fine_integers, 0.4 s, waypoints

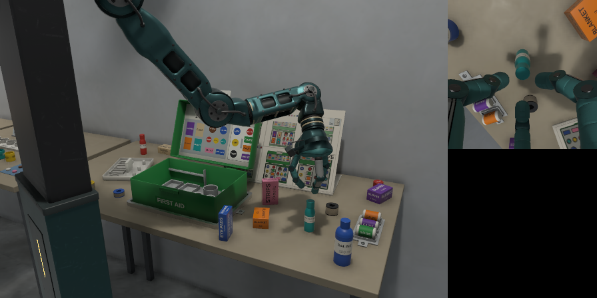R 477 -241 945, 0 0 -100, 53 85 0, 36, tips 0 -27 152, 22 13 152, -22 13 152. Base. Camera -314 -838 1391, 59 73 -33, 77 -64 -3
47711,-24141,94510,-8607,-30211,22,3565,0,-2656,15239,2244,1296,15187,-2243,1295,15188,0,0,0

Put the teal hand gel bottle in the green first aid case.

47699,-24078,93254,-1073,-31480,75,3735,0,-2686,15230,2337,1372,15214,-2336,1371,15215,1,0,0
